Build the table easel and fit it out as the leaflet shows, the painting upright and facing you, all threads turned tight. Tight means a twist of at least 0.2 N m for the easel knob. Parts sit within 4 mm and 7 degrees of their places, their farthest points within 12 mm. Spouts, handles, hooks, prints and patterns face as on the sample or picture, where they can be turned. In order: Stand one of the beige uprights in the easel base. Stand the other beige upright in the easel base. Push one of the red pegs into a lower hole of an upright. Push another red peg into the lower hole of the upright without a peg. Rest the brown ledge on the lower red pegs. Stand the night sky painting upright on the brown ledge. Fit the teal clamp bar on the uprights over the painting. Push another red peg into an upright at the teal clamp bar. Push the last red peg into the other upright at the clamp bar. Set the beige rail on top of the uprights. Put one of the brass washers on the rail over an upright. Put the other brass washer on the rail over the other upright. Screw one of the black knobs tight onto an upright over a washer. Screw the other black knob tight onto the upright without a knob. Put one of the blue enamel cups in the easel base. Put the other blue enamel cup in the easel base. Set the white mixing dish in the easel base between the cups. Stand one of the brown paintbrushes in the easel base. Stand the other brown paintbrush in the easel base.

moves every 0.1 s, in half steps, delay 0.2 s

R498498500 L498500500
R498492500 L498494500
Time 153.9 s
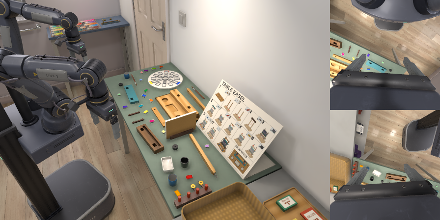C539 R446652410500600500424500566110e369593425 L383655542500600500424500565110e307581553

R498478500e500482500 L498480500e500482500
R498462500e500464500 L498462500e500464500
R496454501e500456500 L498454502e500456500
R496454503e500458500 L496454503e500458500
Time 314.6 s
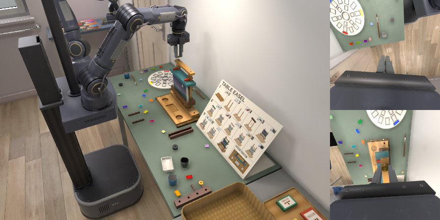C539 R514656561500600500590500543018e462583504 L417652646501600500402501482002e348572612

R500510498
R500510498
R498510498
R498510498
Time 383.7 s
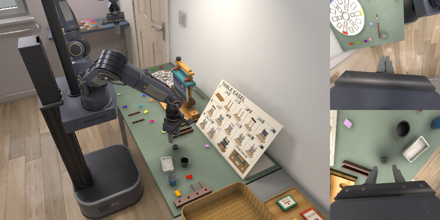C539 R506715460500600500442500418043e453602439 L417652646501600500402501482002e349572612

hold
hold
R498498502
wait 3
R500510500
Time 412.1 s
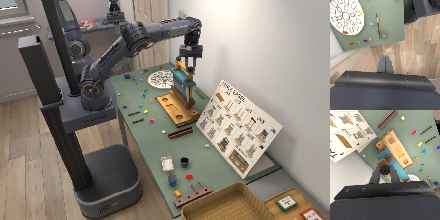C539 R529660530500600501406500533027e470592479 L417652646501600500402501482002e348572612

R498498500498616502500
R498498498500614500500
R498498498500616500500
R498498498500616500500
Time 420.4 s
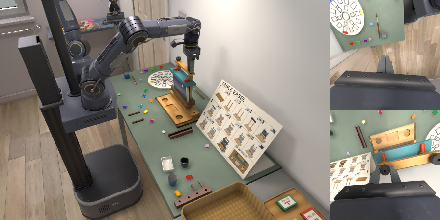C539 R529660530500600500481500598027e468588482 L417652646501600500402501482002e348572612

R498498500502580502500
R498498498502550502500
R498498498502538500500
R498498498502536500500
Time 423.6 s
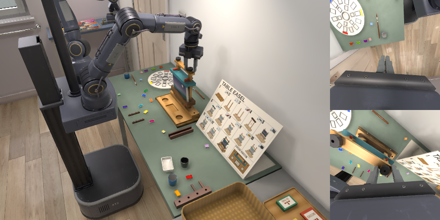C539 R529660530499600500594501466037e463583491 L417652646501600500402501482002e348572612

R498498498502386498500
R498498498500384498500e511510480
R498498498500384500500
R498500500500386500500
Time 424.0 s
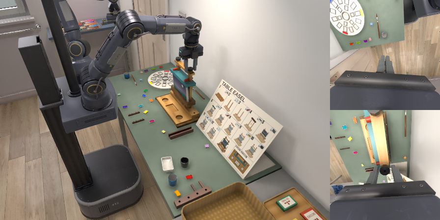C539 R529660530500600501588500547037e465585488 L417652646501600500402501482002e348572612

R498500500502384500500
R498498498500386500500
R498498498500384500500
R498500500500382500500e513516482
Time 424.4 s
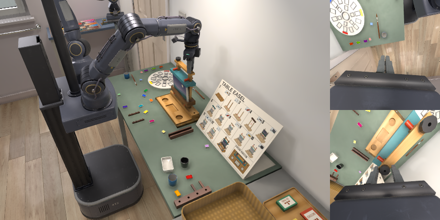C539 R529660530499600500514500599037e467587484 L417652646501600500402501482002e348572612

R498500500502386500500
R500498498502384500500
R498498498500386498500
R498498498500386498462
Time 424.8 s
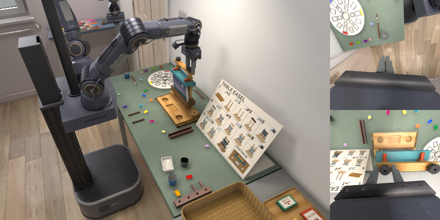C539 R529660530499600501443499582037e469590481 L417652646501600500402501482002e348572612

R498500498500396500500
R498500498500414500500e512518488
R498498500500452500500
hold
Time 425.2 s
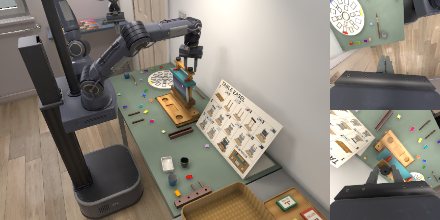C539 R529660530499600500401499511037e471593478 L417652646501600500402501482002e348572612

hold
R498498498502500500500
hold
R498498498500500500500
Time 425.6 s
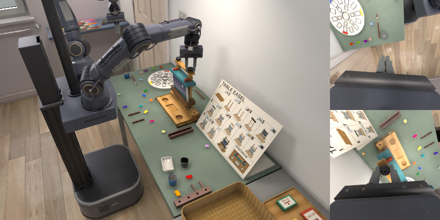C539 R529660530499600500400499503027e472594477 L417652646501600500402501482002e348572612

hold
hold
R498498498500522500500
R498498498500548500500
R498498498500574500500
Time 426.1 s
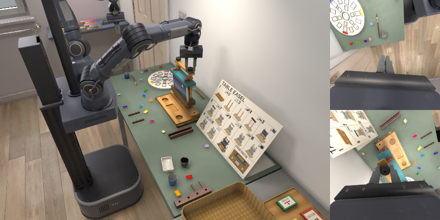C539 R529660530499600500400499505027e472594477 L417652646501600500402501482002e348572612

R498498498500592500500
R500498498500600500500
R500498498498602500500
R498498498498602500500e496492513
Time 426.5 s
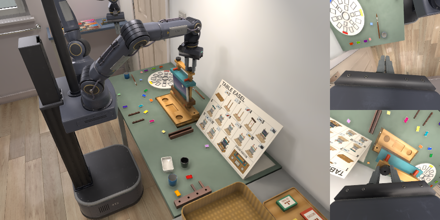C539 R529660530500600501419499559027e470591479 L417652646501600500402501482002e348572612

R498498498500598500500
R498498498500576500500
R498498498498550502500
R498498498498536502500
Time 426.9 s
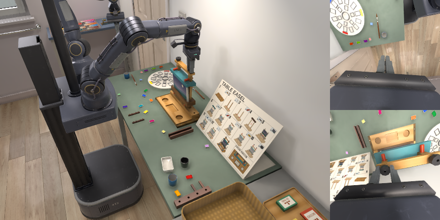C539 R529661530500600501478499597027e468589481 L417652646501600500402501482002e348572612

R498498498498534500500
R498498498500490500500
hold
R498498498500486500500
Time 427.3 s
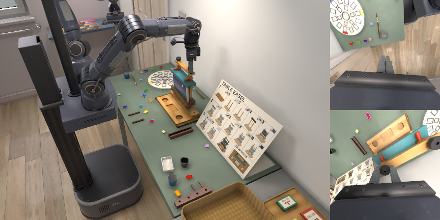C539 R529661530500600501497499600027e467588483 L417652646501600500402501482002e348572612

hold
hold
R498498498500508500500
R498498498500516500500
R500498500500522500500
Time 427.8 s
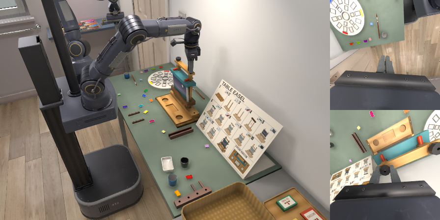C539 R529661530500600501491499600027e467588483 L417652646501600500402501482002e348572612

R500498500500522500500
R498498498500522500500
R498498498500522500500
R498498498500514500500
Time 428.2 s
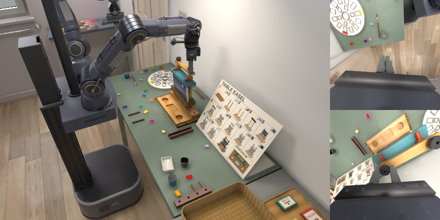C539 R529661530500600501506499600027e467588484 L417652646501600500402501482002e348572612

hold
hold
R498498498500506500500
R498498498500510500500
